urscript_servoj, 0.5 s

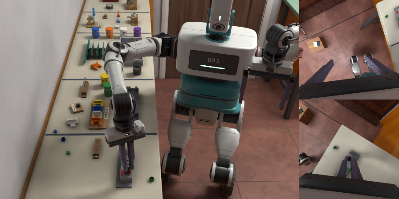R joints 109 28 -112 57 -67 78 -13, 635 -231 68, 14 10 -98, 62 -78 1, 13. L joints 149 35 -118 93 136 -98 50, 397 190 264, 0 0 -100, 0 -100 0, 128. Torso joints 220. Base. Camera 1429 26 1008, -77 -18 -61, -24 97 2
servoj([1.8947, 0.4896, -1.9621, 1.0024, -1.1737, 1.3627, -0.2229]) # right
rq_move(229) # right
servoj([2.5947, 0.6139, -2.0644, 1.6287, 2.3684, -1.7167, 0.8648]) # left
rq_move(0) # left
set_torso([0.220])
set_base([0.000, 0.000, 0.0000])

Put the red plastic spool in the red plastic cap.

servoj([1.8874, 0.4886, -1.9627, 0.9984, -1.1738, 1.3627, -0.2267]) # right
rq_move(237) # right
